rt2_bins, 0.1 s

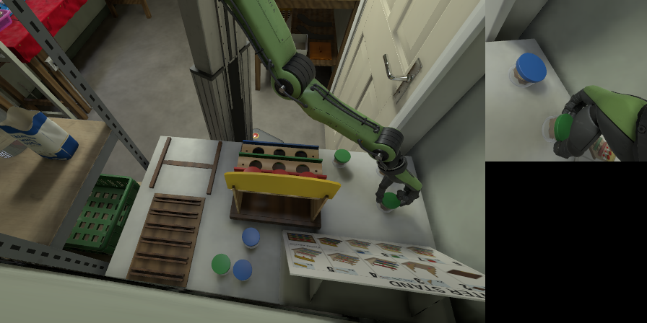R 655 -183 50, 13 -39 -91, 85 52 -10, 47, tips 15 15 125, 24 78 125, 6 77 125, -10 40 66. Base. Camera 473 -637 741, -33 40 -85, 82 57 -6

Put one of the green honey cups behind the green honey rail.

0 128 128 128 128 128 128 169 128 128 128 128 129 128 128 129 128 128 128 128 128 128 128
